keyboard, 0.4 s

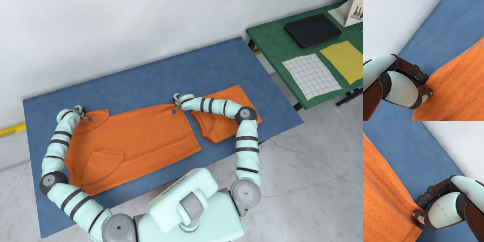R 32 1000 557, -1 100 2, -40 -2 91, 0, tips 15 37 102, 20 49 105, 3 51 104. L -477 985 455, 0 100 1, 32 1 -95, 0, tips 13 -39 101, 20 -49 105, 4 -48 103. Base. Camera 1821, 6 91 41, 100 -6 0

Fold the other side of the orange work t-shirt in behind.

R> r11 s1 i2 j1 x1 index 0 -1 0 middle 0 -1 0 L> d1 r28 s4 i1 j1
